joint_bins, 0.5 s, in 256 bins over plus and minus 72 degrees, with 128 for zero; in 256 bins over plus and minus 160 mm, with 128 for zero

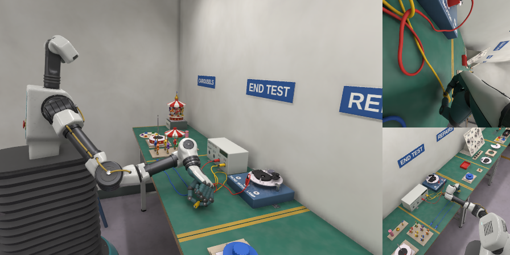R joints 28 44 79 -10 -101 32, 388 -655 815, -55 -27 -79, 44 -90 0, 2, tips 18 33 106, 18 58 108, 7 43 67, -10 40 60, -21 40 54. Torso joints 225. Base. Camera -52 -1199 1281, 58 78 -25, 81 -59 3

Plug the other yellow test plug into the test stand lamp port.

130 129 128 130 127 129 0 128 128 128 128 127 127 128 129 128 129 128 129 127 128 128 128 128 128 128
